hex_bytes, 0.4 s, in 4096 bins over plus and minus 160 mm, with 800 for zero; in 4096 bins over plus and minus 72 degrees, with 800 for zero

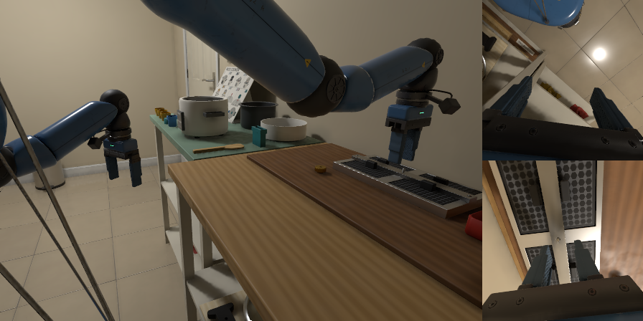R 384 209 651, 0 100 0, -88 1 -48, 38. L -347 331 800, 0 100 0, -85 0 52, 94. Base. Camera 1150, 0 32 95, 100 -1 0

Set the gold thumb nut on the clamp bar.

4E4A707938517FF56A8E1800800800800800800000800800800
